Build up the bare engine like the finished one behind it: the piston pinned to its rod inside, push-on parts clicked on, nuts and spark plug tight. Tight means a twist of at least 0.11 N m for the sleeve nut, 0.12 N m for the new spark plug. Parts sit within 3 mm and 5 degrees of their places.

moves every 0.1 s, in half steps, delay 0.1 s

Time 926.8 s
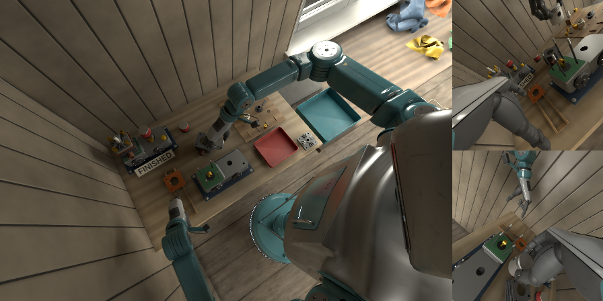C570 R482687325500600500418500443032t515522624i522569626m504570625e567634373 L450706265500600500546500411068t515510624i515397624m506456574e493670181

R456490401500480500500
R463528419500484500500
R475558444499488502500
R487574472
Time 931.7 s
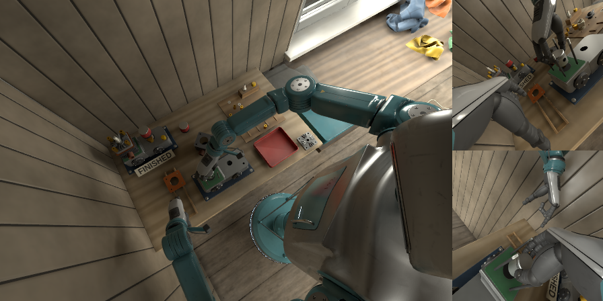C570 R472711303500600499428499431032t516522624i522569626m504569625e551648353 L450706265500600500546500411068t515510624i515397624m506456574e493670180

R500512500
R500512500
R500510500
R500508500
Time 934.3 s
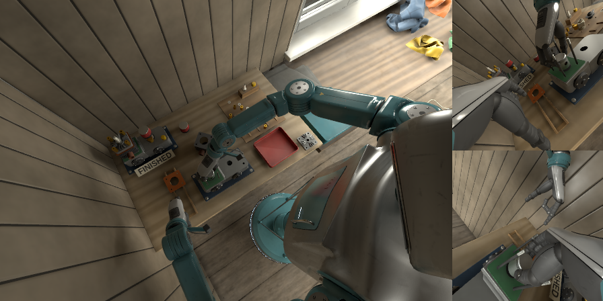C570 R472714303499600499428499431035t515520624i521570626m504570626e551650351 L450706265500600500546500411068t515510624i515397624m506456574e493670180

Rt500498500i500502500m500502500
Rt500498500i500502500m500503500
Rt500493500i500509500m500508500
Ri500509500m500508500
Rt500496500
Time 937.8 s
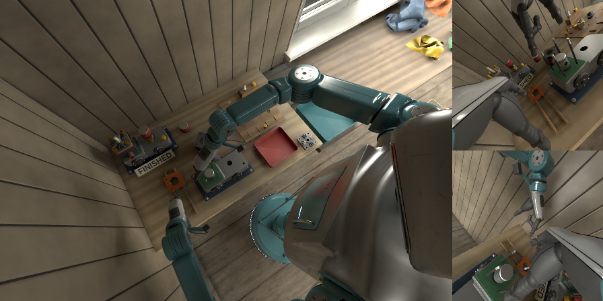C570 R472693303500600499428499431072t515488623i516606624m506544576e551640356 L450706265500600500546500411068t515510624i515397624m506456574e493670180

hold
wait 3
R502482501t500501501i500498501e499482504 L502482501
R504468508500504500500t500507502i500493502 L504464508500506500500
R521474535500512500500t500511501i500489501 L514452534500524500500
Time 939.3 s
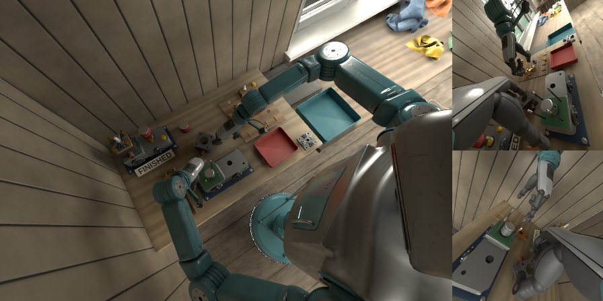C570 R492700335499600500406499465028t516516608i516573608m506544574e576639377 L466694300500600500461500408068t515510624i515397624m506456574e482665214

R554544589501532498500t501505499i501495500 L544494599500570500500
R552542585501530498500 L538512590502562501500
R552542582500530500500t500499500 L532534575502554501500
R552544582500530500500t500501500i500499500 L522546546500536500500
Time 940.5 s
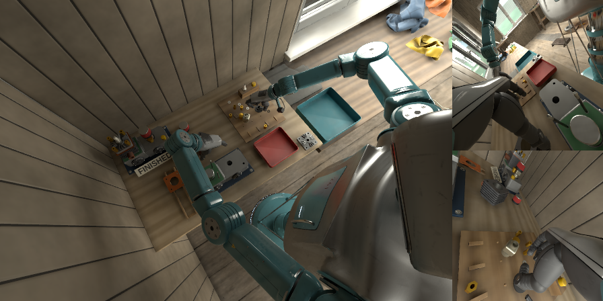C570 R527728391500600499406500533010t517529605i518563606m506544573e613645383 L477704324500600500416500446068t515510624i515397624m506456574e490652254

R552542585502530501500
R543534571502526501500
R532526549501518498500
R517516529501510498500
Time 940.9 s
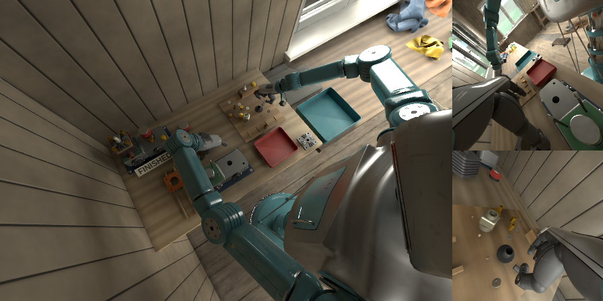C570 R537736407500600500414500552012t517528606i518567607m506544575e617648382 L477704324500600500416500446068t515510624i515397624m506456574e490652254

R506508515500506500500
R502502507
R502500501
hold
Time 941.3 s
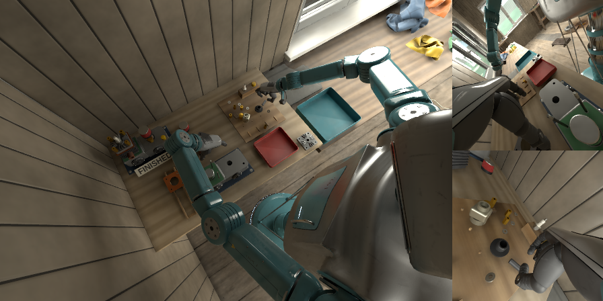C570 R539738410500600500416500555012t517528606i518567607m506544575e617649382 L477704324500600500416500446068t515510624i515397624m506456574e490652254

hold
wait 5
R501518498
R500536497
R501546498
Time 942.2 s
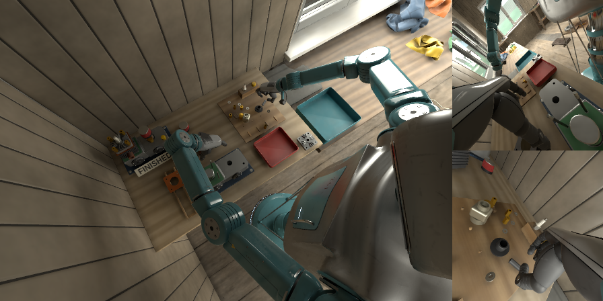C570 R539739410500600500416500555012t517528606i518567607m506544575e617649382 L477704324500600500416500446068t515510624i515397624m506456574e490652254

R500542500502500501500
R501532498
R498518499
hold
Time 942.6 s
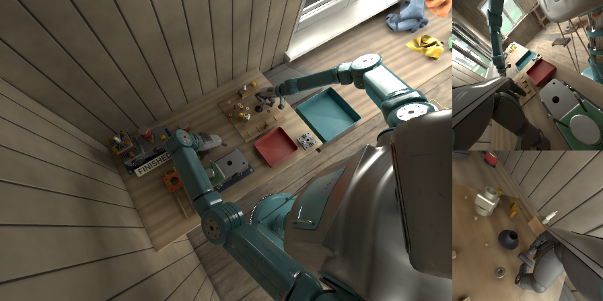C570 R539748409500600500416500555012t517528606i518567607m506544575e614655380 L477704324500600500416500446068t515510624i515397624m506456574e490652254

R500502500
hold
hold
hold
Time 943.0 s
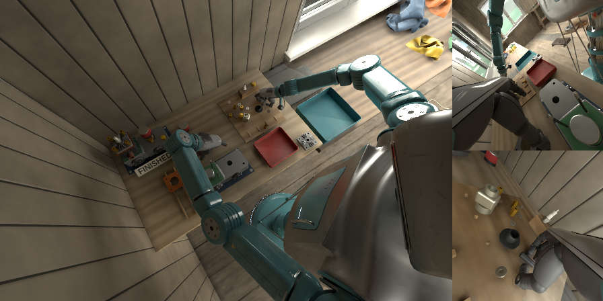C570 R539748409500600500416500555012t517528606i518567607m506544575e614655379 L477704324500600500416500446068t515510624i515397624m506456574e490652254

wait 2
Ri499499501
Rt500501500
Rt500505500i500495501
hold
Ri500495500
Ri501495500
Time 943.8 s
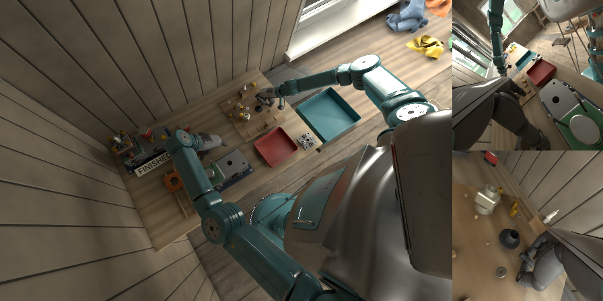C570 R539748409500600500416500555006t517532606i518563608m506544575e614655380 L477704324500600500416500446068t515510624i515397624m506456574e490652254

Rt500501500i500495500
Rt500502500i500495500
Rt500503500i500495500
Rt500501500i500499500
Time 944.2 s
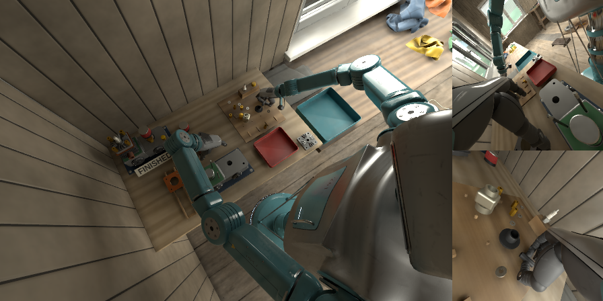C570 R539748409500600500416500555002t517533607i518558608m506544575e614655380 L477704324500600500416500446068t515510624i515397624m506456574e490652254

R500504500t500500499i500498499m500500499
Rt501503497i501497497m500500497
Rt501505497i501495497
Ri501496498m500500497
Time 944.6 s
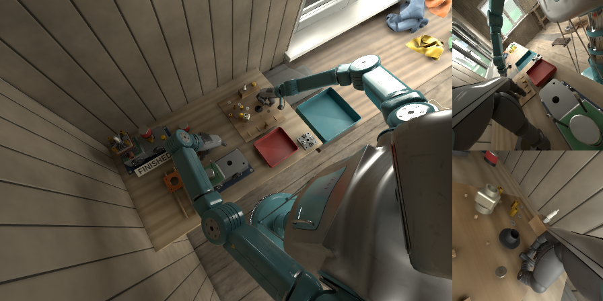C570 R539748409500600500416500555001t518534606i519557607m506544573e613655379 L477704324500600500416500446068t515510624i515397624m506456574e490652254

Ri501495499m500500497
Rm500500497
Rm500500497
Rt500505498m500500497
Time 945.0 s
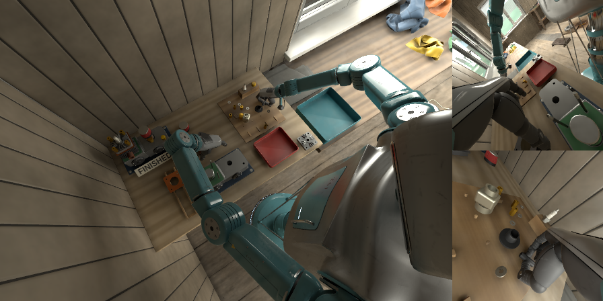C570 R539748409500600500416500555000t518535606i519556607m506544569e613655379 L477704324500600500416500446068t515510624i515397624m506456574e490652254

hold
Rm500500497
hold
R500500500t501505498m500500497
R500494500
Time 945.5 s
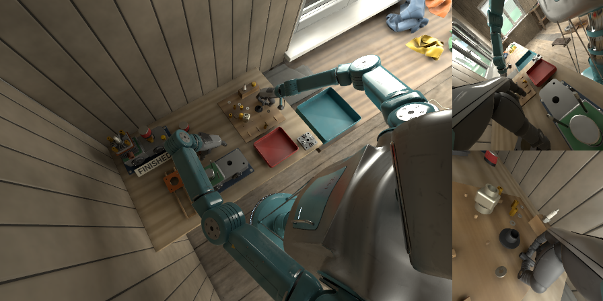C570 R539748409500600500416500555000t517535606i519556607m506544565e613655379 L477704324500600500416500446068t515510624i515397624m506456574e490652254

R500486500
R500476500m500501499
R500474500
R499480502
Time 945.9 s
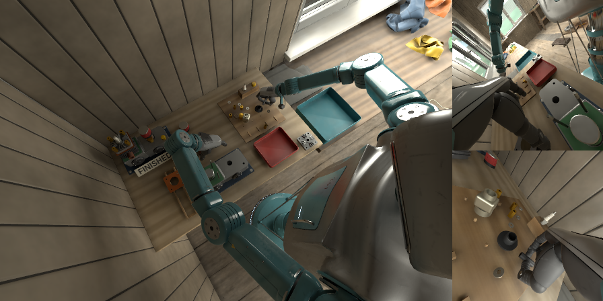C570 R539745409500600500416500555001t518535606i519556608m506544563e615654380 L477704324500600500416500446068t515510624i515397624m506456574e490652254

R499490502
hold
hold
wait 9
R500482497
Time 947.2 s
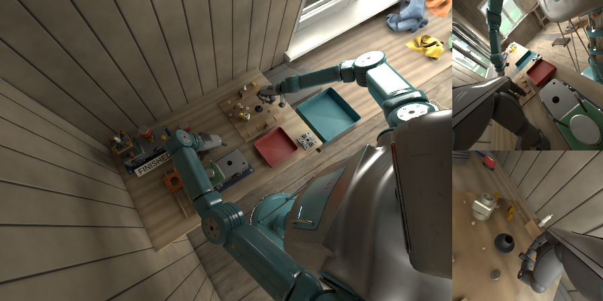C570 R539743409500600500416500555001t518535606i519556608m506545563e616652381 L477704324500600500416500446068t515510624i515397624m506456574e490652254

R498464490500498500500
R488448464500488500500
R474444430498476499500
R462454400498466499500
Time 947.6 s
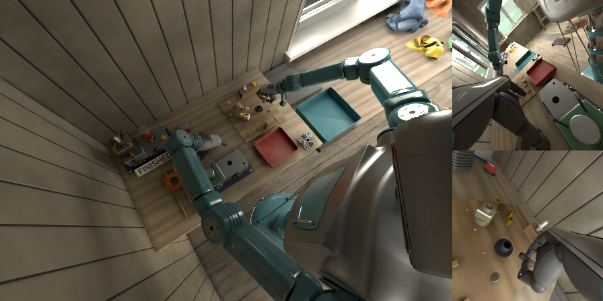C570 R538737406500600500415500552001t518535606i519556608m506545563e618649382 L477704324500600500416500446068t515510624i515397624m506456574e490652254

R456466383497462500500
R453474373497458500500e475500503
R452474372499458502500e465502502
R452476372500458500500
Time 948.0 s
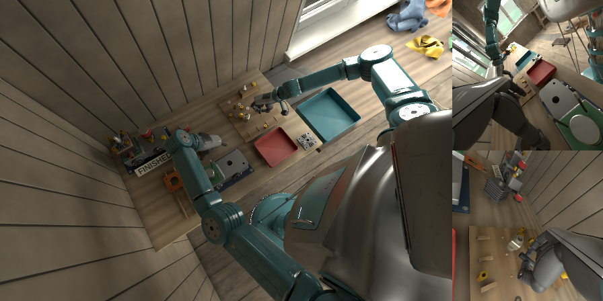C570 R529729383500600499404500528001t518535606i519556608m506545563e617647383 L477704324500600500416500446068t515510624i515397624m506456574e490652254

R453476373498458499500
R452474374497458500500
R452474374497458500500
R453474373497458500500e422506489
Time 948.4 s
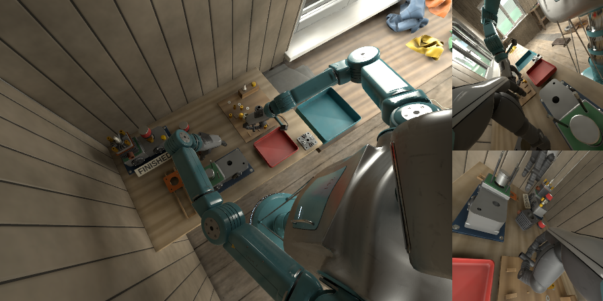C570 R519723357500600499400500498001t518535606i519556608m506545563e607649382 L477704324500600500416500446068t515510624i515397624m506456574e490652254

R453474373498458499500e413502484
R452474374498460499500e406502476
R454480378498460499500e407504469
R460504393497464500500e418512462
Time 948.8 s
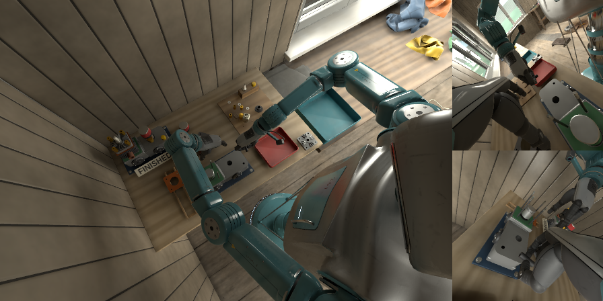C570 R509718330501600498405501468001t518535606i519556608m506545563e589650379 L477704324500600500416500446068t515510624i515397624m506456574e490652254

R469530414499472502500e436520459
R482544449499484502500
R493546479
R498534499
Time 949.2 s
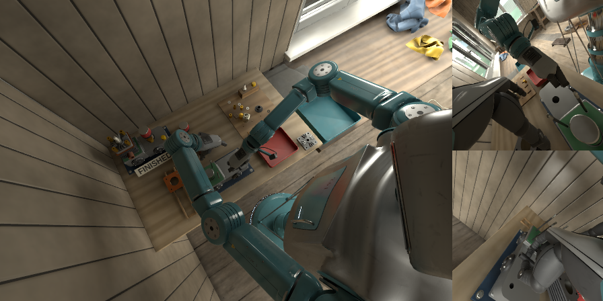C570 R502722312502600498414500449001t518535606i519556608m506545563e575654371 L477704324500600500416500446068t515510624i515397624m506456574e490651254

R500518503
R500506500
hold
hold
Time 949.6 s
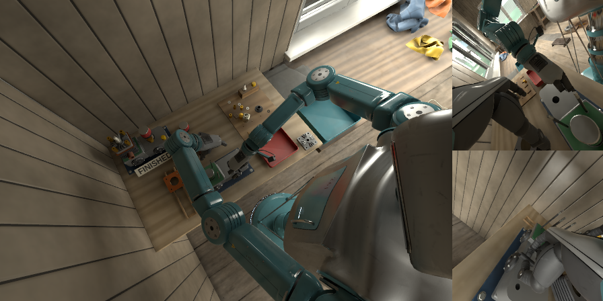C570 R502727312501600498414500449001t518535606i519556608m506545563e575656369 L477704324500600500416500446068t515510624i515397624m506456574e490651254

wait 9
R499502502
R499506502
R500508500503502500500
R500510500
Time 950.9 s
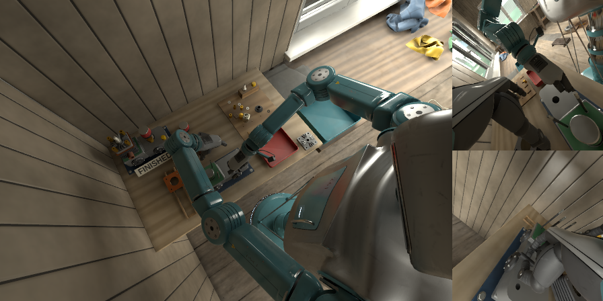C570 R502727312501600498414500449001t518535606i519556608m506545563e575656369 L477704324500600500416500446068t515510624i515397624m506456574e490651254

R500510500
R499510502
R500510500502500501500
R500510500
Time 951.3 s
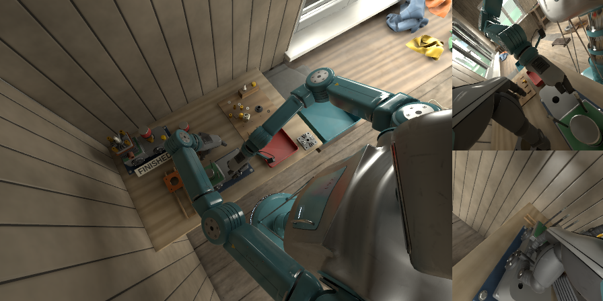C570 R502729312501600499414501450001t518535606i519556608m506545563e575658369 L477704324500600500416500446068t515510624i515397624m506456574e490651254

R500508500
R500506500
R500506500
R500506500
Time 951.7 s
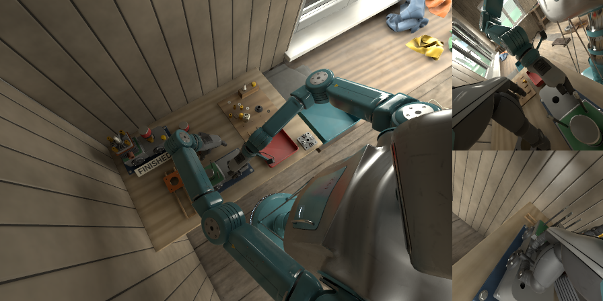C570 R502731312501600500414500450001t518535606i519556608m506545563e575659368 L477704324500600500416500446068t515510624i515397624m506456574e490651254

hold
R500500500
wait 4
Rt502505498
hold
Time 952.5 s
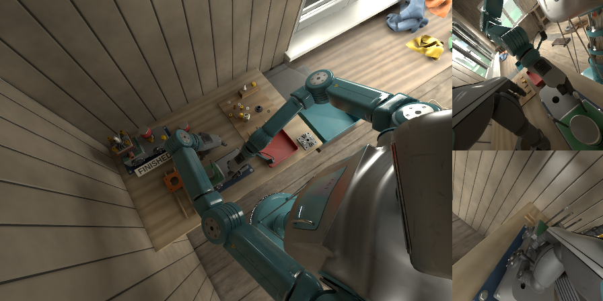C570 R502731312501600500414500450001t518534606i519556607m506545563e575659368 L477704324500600500416500446068t515510624i515397624m506456574e490651254

hold
hold
hold
hold
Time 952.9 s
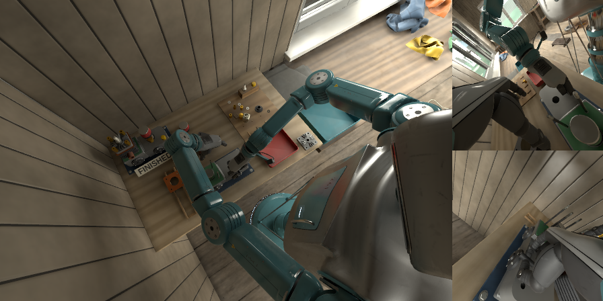C570 R502731312501600500414500450001t519534606i519556607m506545563e575659368 L477704324500600500416500446068t515510624i515397624m506456574e490651254

Rt501504498i500497498
Rt500501500i500499500
Rt500499500i500501500
Rt500498500i500501500
Rt500498500i500502500
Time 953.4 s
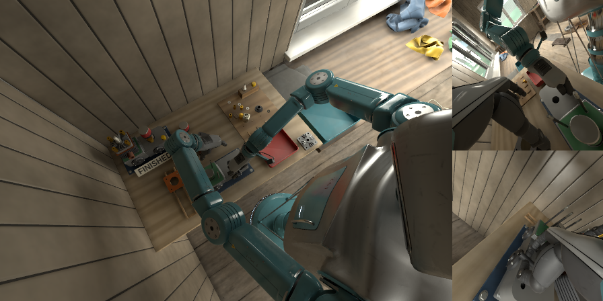C570 R502731312501600500414500450002t519534606i519557608m506545563e575659368 L477704324500600500416500446068t515510624i515397624m506456574e490651254

Rt500497500i500503500
Rt499494500i499508500m500499502
Rt499495500i499509500m500499506
Rt499498500i498508500m500498507
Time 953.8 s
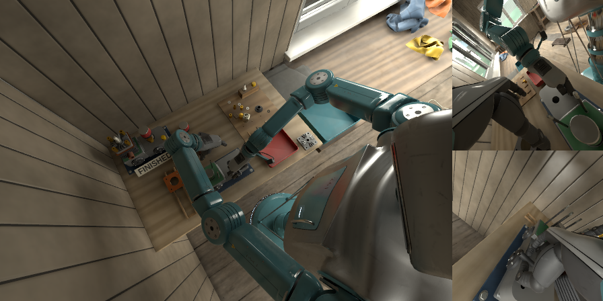C570 R502731312501600500414500450006t519531606i519559607m506545563e575659368 L477704324500600500416500446068t515510624i515397624m506456574e490651254

Ri499505500m500499507
R500498500i499503500m500500506
R500488500t500501500m500501504
R500474500i500499500
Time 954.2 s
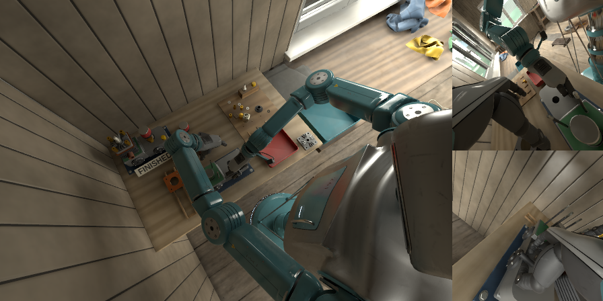C570 R502731312501600500414500450013t518528606i517569607m506543572e575659368 L477704324500600500416500446068t515510624i515397624m506456574e490651254

R500456500i500497500
R500446500
R500454500
R500470500
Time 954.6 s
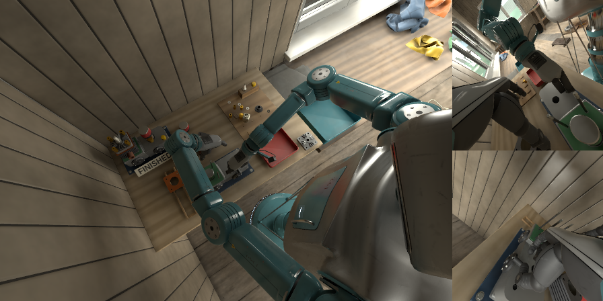C570 R502725312501600500413500450012t518528606i517567607m506543574e575655370 L477704324500600500416500446068t515510624i515397624m506456574e490651254

R500484500
R500490500
hold
hold
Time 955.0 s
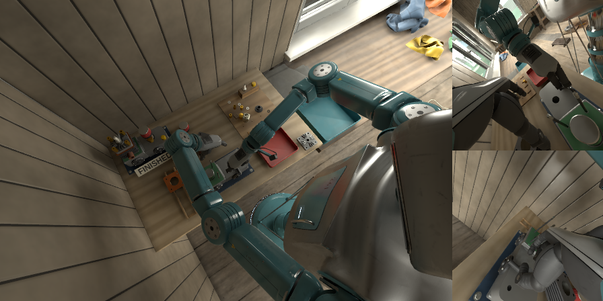C570 R502719312501600500414500450011t518528606i517566607m506543574e575653371 L477704324500600500416500446068t515510624i515397624m506456574e490651254

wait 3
Rt500499502i500501503
Rt500492510i498510512
Rt501477517i497525517
Rt500468515i498533512
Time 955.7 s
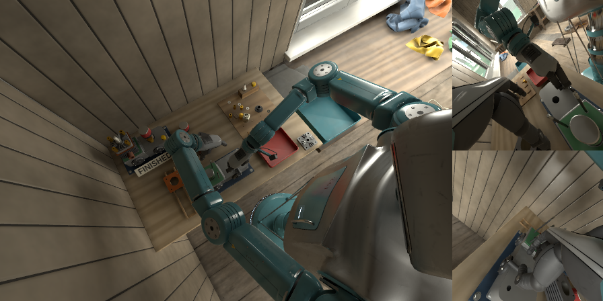C570 R502719312501600500414500450019t518524613i516573616m506544574e575653371 L477704324500600500416500446068t515510624i515397624m506456574e490651254

Rt498468507i500527504
Ri501514499
Rt498491498i501505499
hold
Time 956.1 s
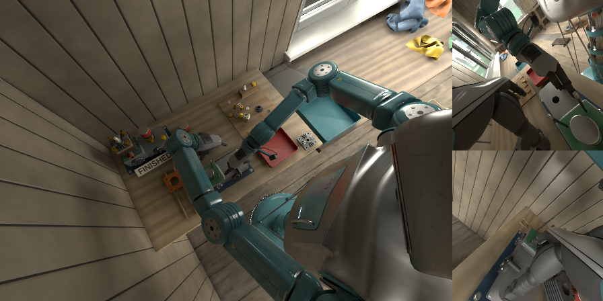C570 R502719312501600500414500450070t516489624i515605624m506544574e575653371 L477704324500600500416500446068t515510624i515397624m506456574e490651254

hold
hold
hold
R502500497507500503500t500510502i500490502
R505500494517498511500t500515502i500485502
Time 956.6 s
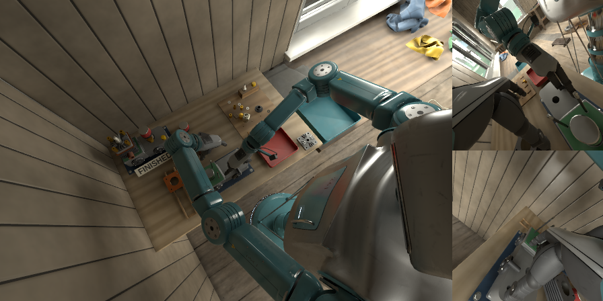C570 R502719312501600500414501450071t516488623i515606624m506544574e575653371 L477704324500600500416500446068t515510624i515397624m506456574e490651254

R508498486534496522500t500516501i500484501
R512498482547496530500t500511500i500488500
R513496480553496532500t500510500i500489500e485534470
R512498482553496532500t499512500i499488500e481532467
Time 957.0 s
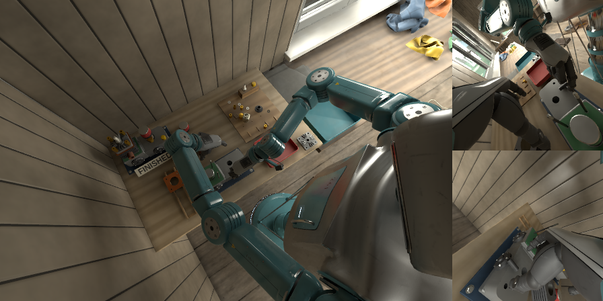C570 R503718310484595526415500448044t516506625i515586625m506544574e575657369 L477704324500600500416500446068t515510624i515397624m506456574e490651254

R508496486542498528500t500513500i500488500e484526469
R507498491528498520500t500510500i500488500
R504500495517498511500t500509500i500489500
R502500497509498505500t500509500i500494500
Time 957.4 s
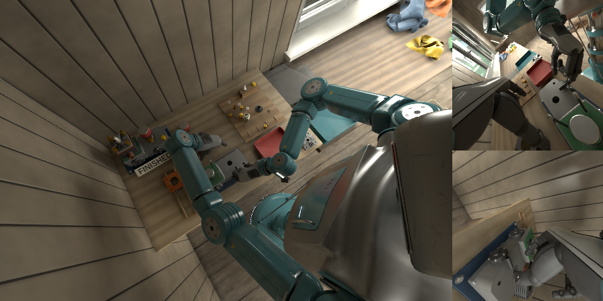C570 R505717308468581549416500446023t515519625i515572626m506544574e572663363 L477704324500600500416500446068t515510624i515397624m506456574e490651254

R500500500504500501500t500500499i500497499
Rt500505499i501492499m500500499
Rt500503500i500499500m500500501
Rt500504500i500498500m499500500
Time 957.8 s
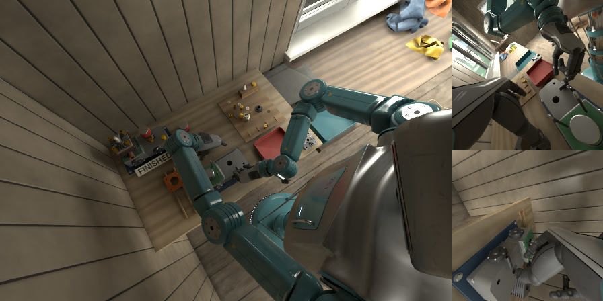C570 R505717308467579552416500446014t515525624i516564625m506544573e571664362 L477704324500600500416500446068t515510624i515397624m506456574e490651254

Rt499500500i500503500m500500501
Rt500501500i500502500
hold
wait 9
R498518496500506500500
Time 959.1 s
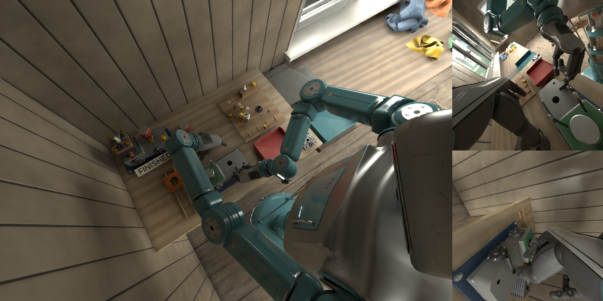C570 R504717308467579552416500446012t515528624i516566625m506544574e571664362 L477704324500600500416500446068t515510624i515397624m506456574e490651254

R497536495502510501500
R497546495502510501500
R498544499
R501532498
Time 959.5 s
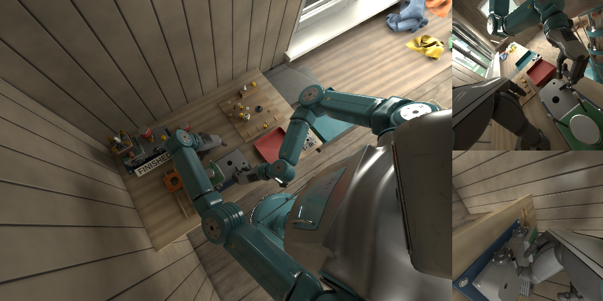C570 R504723308470579554413500450012t515528624i516566625m506544574e571668358 L477704324500600500416500446068t515510624i515397624m506456574e490651254

R501518498
R500506500500502500500
hold
hold
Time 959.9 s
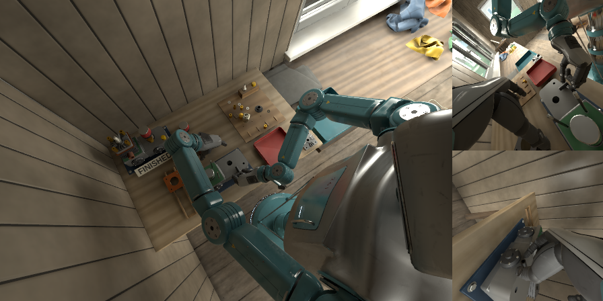C570 R504728307470579554413500451012t515528624i516566625m506544574e572670356 L477704324500600500416500446068t515510624i515397624m506456574e490651254

R500500500
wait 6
Rt500505500i500496500
hold
Ri500496500
Rt500504500i500496500
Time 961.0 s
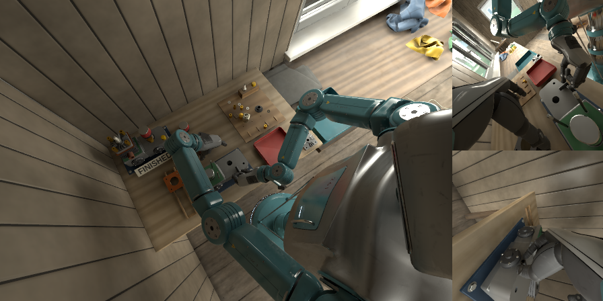C570 R504728308470579554412500452006t515532624i516563625m506544574e572670356 L477704324500600500416500446068t515510624i515397624m506456574e490651254

Rt500504500i500496500
Rt500504500i500496500
Rt499504500i500495500
Rt500501499i500498499
